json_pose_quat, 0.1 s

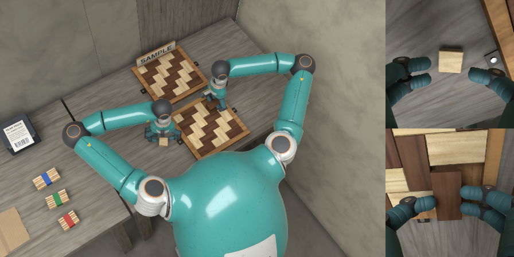R 441 -156 40, 0 0 -100, 98 20 0, 28, tips 0 -25 130, 12 20 131, -12 20 131. L 362 101 34, 0 0 -100, -37 -93 0, 44, tips 0 31 130, 12 -30 131, -12 -30 131. Base. Camera -292 314 1423, 42 -22 -88, -37 -93 5
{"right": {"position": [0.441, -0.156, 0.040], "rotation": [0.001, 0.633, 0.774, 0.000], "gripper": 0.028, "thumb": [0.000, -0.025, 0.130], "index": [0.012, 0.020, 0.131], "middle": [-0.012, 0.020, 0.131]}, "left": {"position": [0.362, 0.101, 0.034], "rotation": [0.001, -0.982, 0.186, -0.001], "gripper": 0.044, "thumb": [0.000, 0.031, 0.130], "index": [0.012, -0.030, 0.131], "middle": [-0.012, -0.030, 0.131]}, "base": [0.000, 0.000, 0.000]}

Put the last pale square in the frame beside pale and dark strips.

{"right": {"position": [0.441, -0.156, 0.039], "rotation": [0.002, 0.634, 0.774, -0.003], "gripper": 0.013, "thumb": [0.000, -0.019, 0.127], "index": [0.012, 0.015, 0.129], "middle": [-0.012, 0.015, 0.129]}, "left": {"rotation": [0.001, -0.983, 0.186, 0.000]}}
